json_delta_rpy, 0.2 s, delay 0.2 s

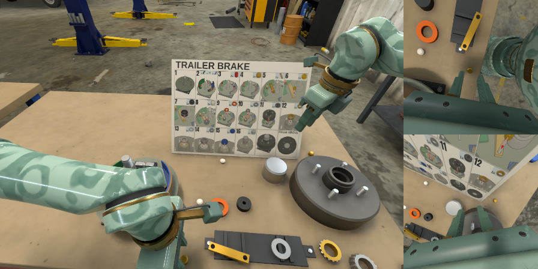R 510 -370 980, 15 7 -99, 36 -93 -1, 31. L 307 0 878, -4 -17 -98, -96 28 -1, 30. Base. Head -12 42. Camera 183 -18 1297, 73 -15 -67, -21 -98 0

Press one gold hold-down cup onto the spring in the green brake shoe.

{"right": {"position": {"x": 4.5, "y": -30.7, "z": -29.2}, "rotation": {"roll": -0.1, "pitch": 0.2, "yaw": -5.8}}, "left": {"position": {"x": -0.2, "y": 0.4, "z": -0.9}}}
